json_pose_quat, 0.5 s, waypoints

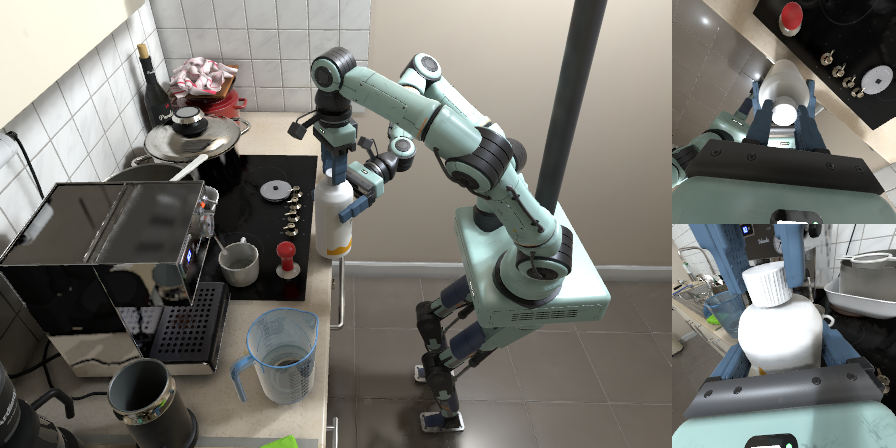R 408 88 157, 74 65 -18, 66 -75 1, 86. L 400 81 240, 0 0 -100, 49 -87 0, 33. Camera 382 857 788, 1 -74 -67, -100 -2 0
{"right": {"position": [0.408, 0.088, 0.157], "rotation": [0.221, -0.719, -0.273, -0.600], "gripper": 0.086}, "left": {"position": [0.400, 0.081, 0.240], "rotation": [0.001, 0.968, 0.252, 0.000], "gripper": 0.033}}

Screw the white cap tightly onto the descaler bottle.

{"right": {"position": [0.408, 0.088, 0.158], "rotation": [0.223, -0.720, -0.271, -0.599], "gripper": 0.079}, "left": {"position": [0.400, 0.083, 0.239], "rotation": [0.008, 0.936, -0.351, 0.004], "gripper": 0.023}}
